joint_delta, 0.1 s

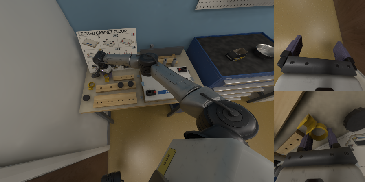R joints 73 26 -81 51 -103 81 -81, 682 -265 871, 1 0 -100, 96 26 1, 45. L joints 24 -10 138 47 5 9 140, 76 361 393, -31 44 -84, 93 31 -19, 94. Torso joints 340. Base. Head -51 62. Camera 200 -50 1470, 29 -37 -88, -78 -63 0

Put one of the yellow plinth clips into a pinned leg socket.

R518557504603508535543490 L499499500500500500501500 B500500500 E500500
